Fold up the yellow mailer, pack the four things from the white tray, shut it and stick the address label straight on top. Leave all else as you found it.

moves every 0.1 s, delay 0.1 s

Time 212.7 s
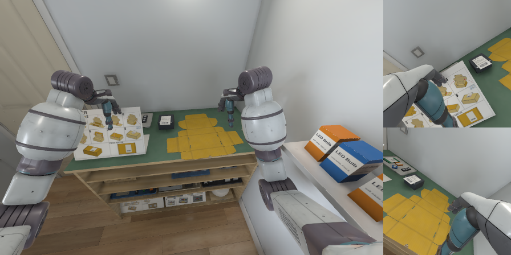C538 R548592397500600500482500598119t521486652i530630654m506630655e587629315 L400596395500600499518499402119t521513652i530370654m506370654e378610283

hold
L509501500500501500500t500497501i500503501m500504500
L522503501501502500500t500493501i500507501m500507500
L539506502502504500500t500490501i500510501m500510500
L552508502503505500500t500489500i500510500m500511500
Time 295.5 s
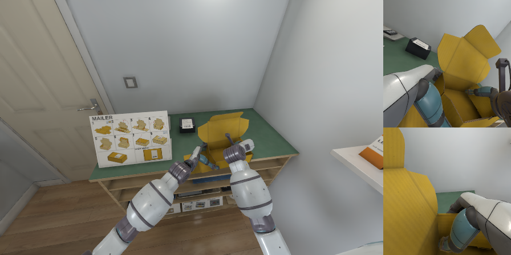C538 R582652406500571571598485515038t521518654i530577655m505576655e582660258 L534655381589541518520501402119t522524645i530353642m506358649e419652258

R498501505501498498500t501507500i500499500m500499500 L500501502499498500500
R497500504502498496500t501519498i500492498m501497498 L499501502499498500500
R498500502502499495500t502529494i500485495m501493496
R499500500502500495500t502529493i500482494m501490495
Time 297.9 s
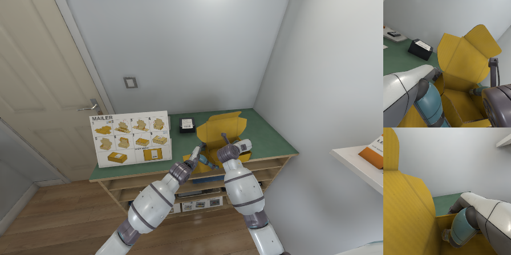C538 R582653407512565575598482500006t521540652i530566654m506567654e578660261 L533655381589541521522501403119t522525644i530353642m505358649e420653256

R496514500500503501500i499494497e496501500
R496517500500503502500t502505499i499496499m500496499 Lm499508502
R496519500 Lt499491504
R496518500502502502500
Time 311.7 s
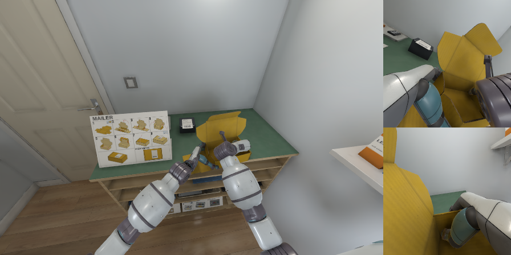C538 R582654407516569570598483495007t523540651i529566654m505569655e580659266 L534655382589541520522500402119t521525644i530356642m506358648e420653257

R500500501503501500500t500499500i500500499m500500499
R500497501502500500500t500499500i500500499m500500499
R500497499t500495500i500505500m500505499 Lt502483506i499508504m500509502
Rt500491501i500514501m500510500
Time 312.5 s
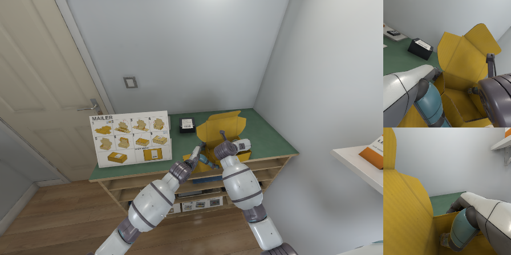C538 R582652407516568571598483495037t522526653i529583654m505583654e580658266 L534655382589541520522500403119t523525644i529355642m505359648e420653257

hold
Rt500502500
Rt500503500
Rt500504500
Rt501509499i500495499m501499500 Lt499483506m500509502
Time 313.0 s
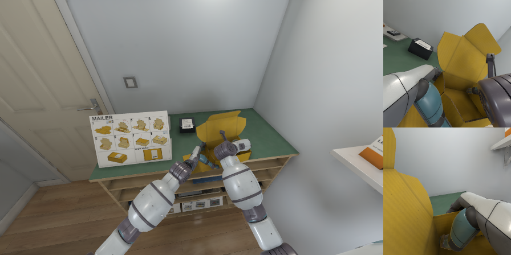C538 R582653407516568571598483495038t521525654i529583655m505583654e580658266 L534655382589541520522500403119t523525645i529355642m505359648e420653257

hold
R501503499t500508499i500495499m500498500
Rt500506499m500498500
R501502499i500498500m500498500
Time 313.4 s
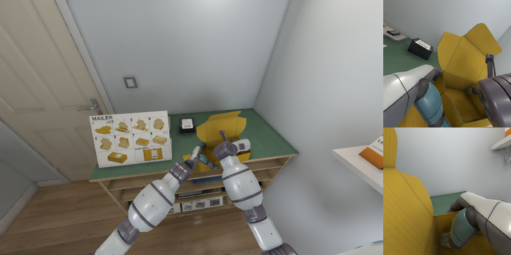C538 R582653407516568571598483495028t522531653i529577654m506581654e580659265 L534656382589541520522500402119t522526645i529356642m506359648e420653257

Rt500505499i500498500m500498500
hold
Rt500503500
Rm500499500
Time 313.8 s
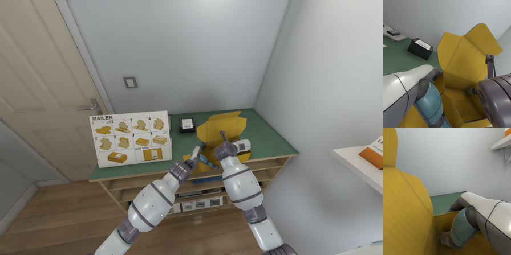C538 R582653407516568571598483495024t522533653i529575654m506579654e580659265 L534656382589541520522500402119t522525645i530356642m506359648e420653257

hold
R500501500500499498500t500505499i500498500m500498500
R498501501501496495500
R498501502501494494500t500506499i500498500m500498500
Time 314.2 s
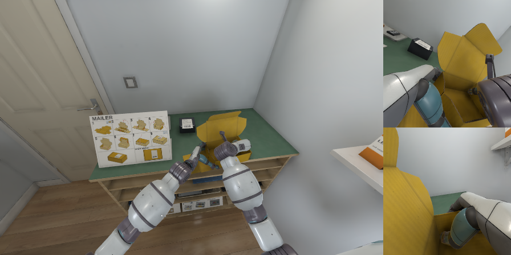C538 R581653407516568572598480497020t522535653i529574654m506578654e582658265 L534656382589541520522500402119t522526645i530356642m506359648e420653257

R498501502502493494500t500505499i500498499m500498499
R497500502502493493500t500505499i500498499m500497499
R496500502502493493500t500505499i500497500
R497500502502494495500t500505499i500496499
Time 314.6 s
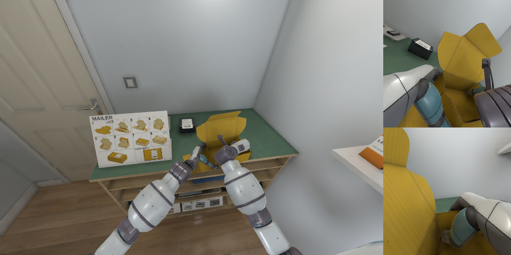C538 R580653408516565575595471505016t521538652i529574654m506575653e587658262 L534656382589541521522500403119t522525645i530356642m506359648e420653257

Rt501505499i500494498m500499500
Rt501506499i500492498m500498500
Rt501506499
Rt501506499i500491498m500498500
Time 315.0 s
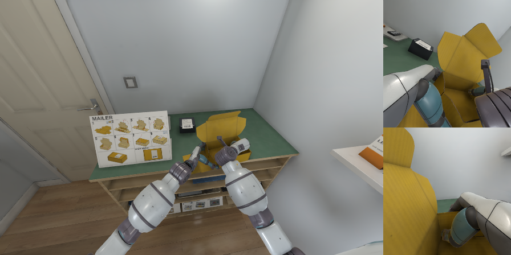C538 R580653408515565575595469507011t522542652i529573654m506573653e588657262 L534656382589541521523500403119t522526645i530356642m506359648e420653257

Rt501507498i500489496m500496499
Rt501508498i500488496m500496499
Ri500487496m500496499
Rt500507499i500487496m500496499
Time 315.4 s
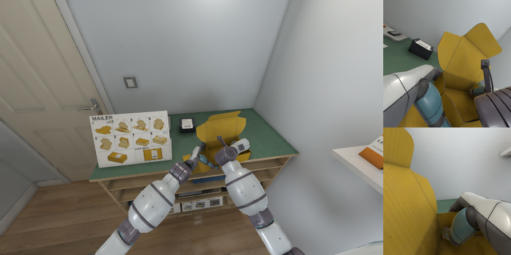C538 R580653408516565575595469507006t522545651i530572654m506571653e588657263 L533656382589541521523500403119t522526645i530356642m506359648e421653256

Rt500507498i499486495m500495498
R499503500t500508497i499487495
R500503500t500508497i499488495
R500506500t500506498i500489496m501496498
R500510500t500505499i500490497m501497499e507499495
R500514500t500504499
R500517500t499503499i499489496
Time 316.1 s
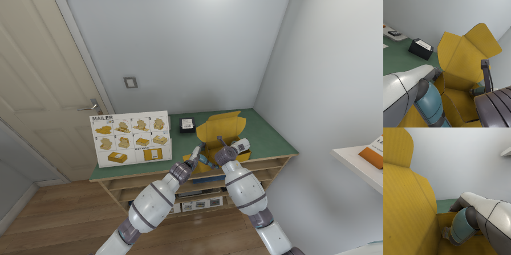C538 R580653409516565574595469507005t523546651i530572655m506571654e588657263 L534656382589541521523500403119t522525645i530356642m506359648e421653257

R500520500t499505499i500492497m500498499
R500522501t499504499 Lt500484505i500507503m500510502
R501521501
R501520502i499491497
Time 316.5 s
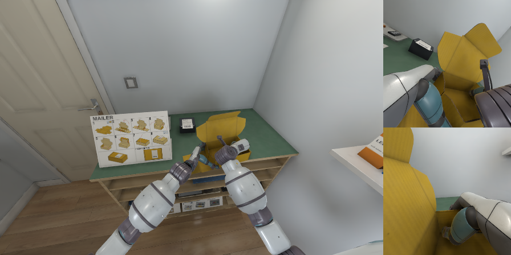C538 R580655409515569571595471508005t523547651i531573655m506573654e587658264 L534656383589541521523501403119t523525645i530355642m506358648e421653257

hold
R501518502
R501518502509498498500
R501514502508498498500t499502499i499492498m500497499
R501509501506499499500t499501500
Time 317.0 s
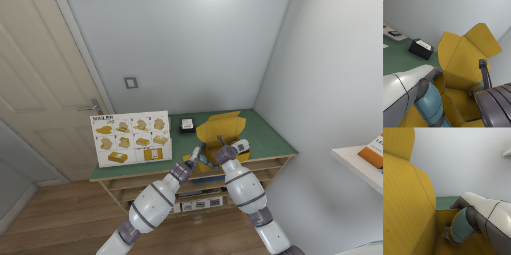C538 R580656408515570570595471509006t524547651i530573654m506573654e587658265 L534656383589541521523501403119t524525645i531355642m506358648e421653257

R501504500504499499500t499501500m500498499 Lt497485505i499508503m499511502
R500499500502499500500t499501500
R501496497501498503500i500494498e508498495
R503495494502495507500t499502499
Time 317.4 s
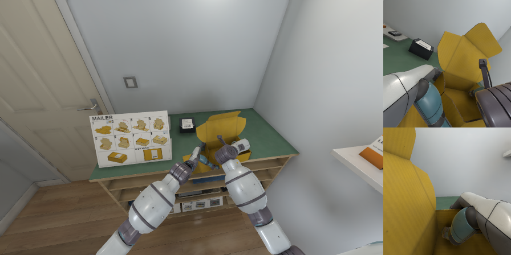C538 R581655407515571569595472509007t523545652i530572654m506572654e588657263 L533656382589541521523501403119t523526644i530357642m506359648e421653256

R505495492502493510500
R505498491501492512500t500503499i499494498m500497499
R505497491501492512500m500497500
R505498490500492511500
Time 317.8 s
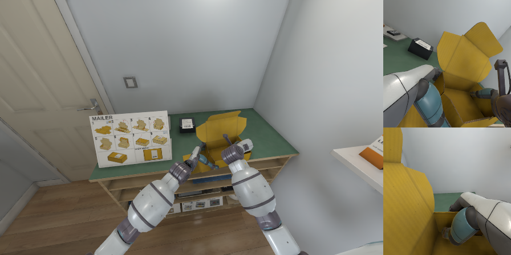C538 R582653405498572570597485517006t523545652i530572654m506572654e593657258 L533656382589541520522500402119t521526644i530357642m506359648e419652257

R505497490500492511500 Lt501484505i500506503
R506498491499492512500
R504498493499494509500i500494499
R502500495500497505500
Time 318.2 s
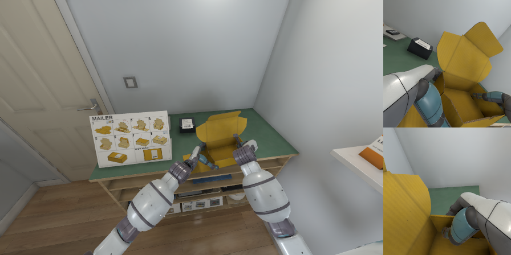C538 R583652402480570568596500528006t523545652i529571654m506571655e599656252 L534656382589541519521500402119t521525644i530356642m506359648e419652258

Rt500504499
hold
R499501499 L500500500500500500500
Lt502485505i499507503
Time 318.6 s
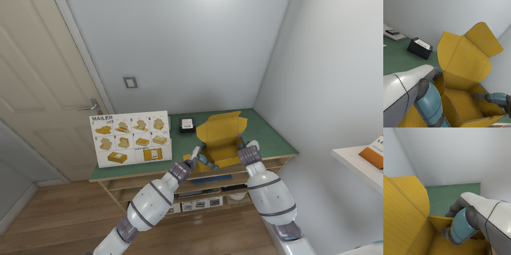C538 R583651401477569568596502529006t523545652i530571655m506572655e600656252 L534656382589541519521500402119t521525644i530356642m506359648e418652258

Rt500505499i500494498m500496498
hold
hold
Rm500497499 L500500500500500500500
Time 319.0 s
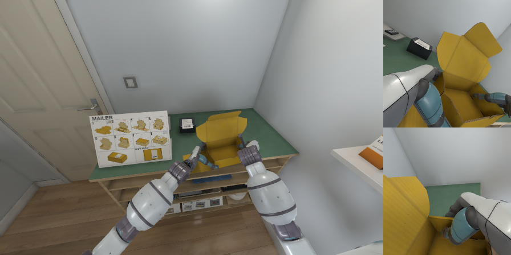C538 R583651401477569568596502529005t523545652i530571655m506571654e600656252 L533655382590540518520500402119t523525644i529356642m506359648e418652258

hold
hold
hold
L500500500500500500500
hold
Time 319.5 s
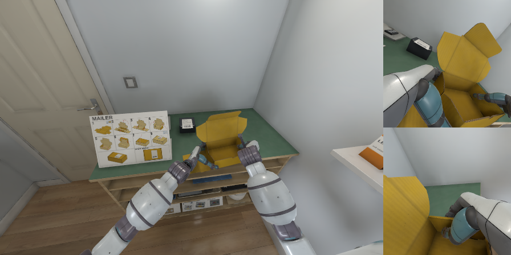C538 R583652401477569568596502529005t523545652i530570655m506571655e600656251 L533655382590540518520500402119t523525644i529356642m505359648e417651258

Lt499485505
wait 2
Rt501510497i500491497m500496498 Lt498492503i500504502m500506502
Rt502516494i500487495m500494497 Lt500499500i500501500m500501500
Lt500501500i500499500m500500499
Rt502516494i499487495m500493497 Lt499501499i500500499m500500499
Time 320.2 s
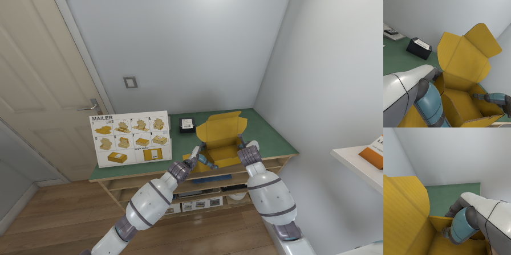C538 R583652401477569568596502529004t523545652i530570655m506570654e600656251 L533655381590540518519500402119t522525644i529354641m505357647e417651259

Lt501502499i500500499m500500499
Lt500502499i500500499m500499499
Lt500505497i500495496m500496496
Lt497511492i500488490m500493493
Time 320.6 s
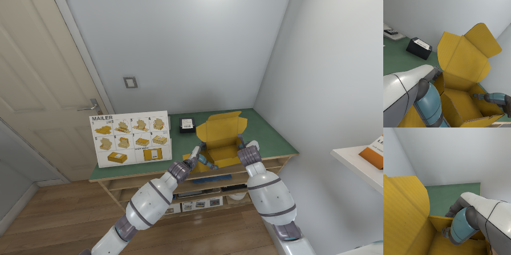C538 R583652401477569568596502529004t523545652i530570655m506570654e600656251 L533655382590540518519500402119t522528643i529353639m505355645e417651259

Lt497511488i500488491m500489490
Lt500507492m500492493
Lt503502497i500498499m500495497
Rt502518494i500486495 Lt505501499i500500501
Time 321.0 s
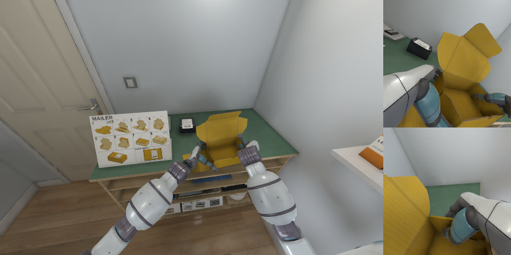C538 R583652401477569568596502529004t523545652i530570655m506570654e600656251 L533655382590540518519500402119t520538634i529341630m505345636e417651259

Rt503520493i500484494m501492497 Lt503501499i500502502
Rt503523491i499482493m501492496 Li500502503
Rt503524491m501491496 Li500503503
Rm500491496 Lt502500500i501503503
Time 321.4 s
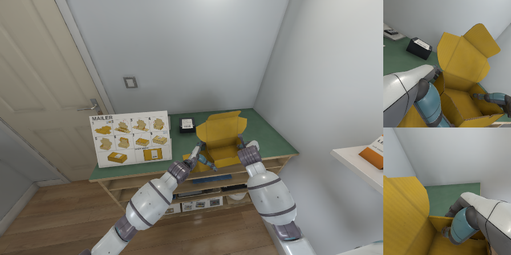C538 R583652401477570568596502529003t523546652i529569655m506570654e600656251 L533655381590540518519500402119t521539633i529343634m505344636e417651259

hold
hold
Lt501500501
hold
hold
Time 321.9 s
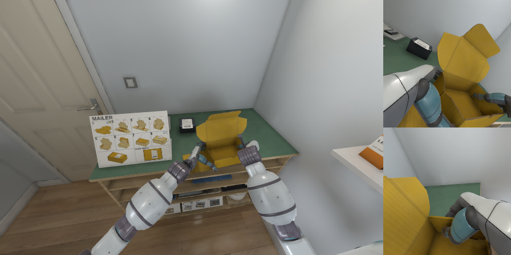C538 R583652401477570568596502529003t523546652i529570655m506570654e600656251 L533655382590540518519500402119t522540634i530345635m505344636e417651259

Lt500499501
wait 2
Lt500498500
hold
L501499498499497500500
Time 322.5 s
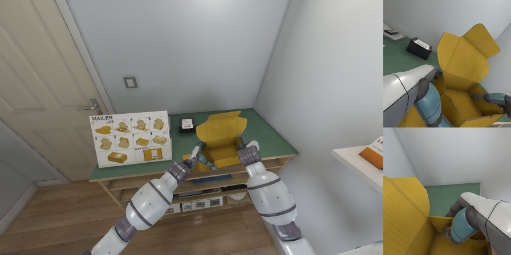C538 R583652401477570568596502529003t523546652i529570655m506570654e600656251 L533655382590540518519500402119t522540634i530345635m505344636e417651259

L501498498t500499501
hold
L500499501500499501500
L500500500
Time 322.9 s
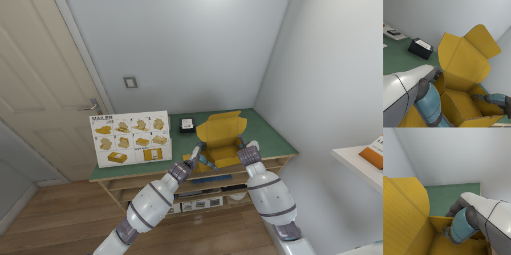C538 R583652401477569568596502529003t523546652i529570655m506570654e600656251 L533655381589540520522500402119t521539634i530345635m505344636e419653257

Lt501499501
hold
hold
hold
hold
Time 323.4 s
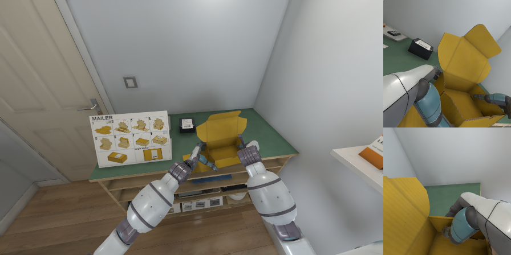C538 R583652401477570568596502529003t523546652i529570655m506570654e600656251 L533655381589541520522500402119t521539634i530345635m505344636e419653256

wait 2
L488500498
L476498495
L471495492
L475492489t500501499
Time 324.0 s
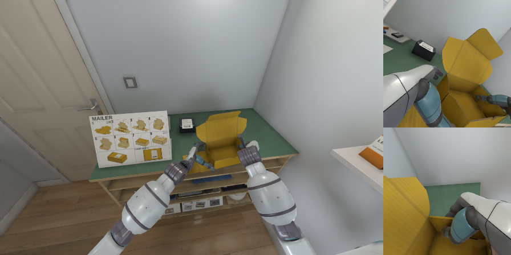C538 R583652401477569568596502530003t523546652i529569655m506570654e600656251 L526654379589541520522500403119t522538635i530346635m505344636e413651254

L478491488
L480491489
L487494493e484494495
Le492496500
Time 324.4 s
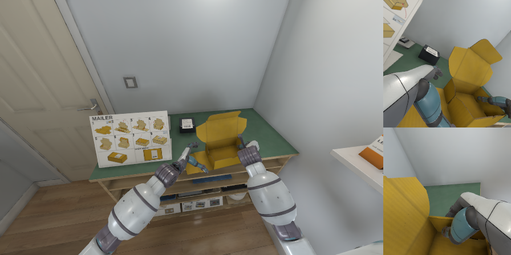C538 R583652401477569568596502530003t523546652i529569655m506570654e600656251 L518651375589541520523499403119t522539634i530346635m505344636e405650250

hold
hold
hold
Lt500498503i500503504m500502502
